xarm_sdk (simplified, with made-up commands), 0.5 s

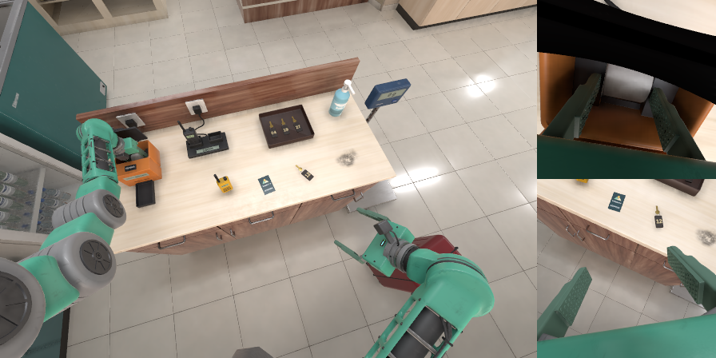R 457 -98 294, 16 62 -77, 98 0 20, 104. L 221 777 59, 8 11 -99, 81 -59 0, 65. Base. Camera 245 35 877, 30 23 -93, 61 -79 0
right.set_servo_cartesian([457.1, -98.1, 294.1, 165.1, -37.5, 99.2])
right.set_gripper_position(850)
left.set_servo_cartesian([221.2, 777.3, 59.1, 179.8, -7.9, 53.8])
left.set_gripper_position(529)
base.move(0.0, 0.0, 0.0)

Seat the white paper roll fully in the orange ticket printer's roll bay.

right.set_servo_cartesian([457.1, -98.0, 294.2, 165.1, -37.5, 99.2])
left.set_servo_cartesian([220.7, 775.8, 80.1, 179.8, -8.0, 53.8])
left.set_gripper_position(555)
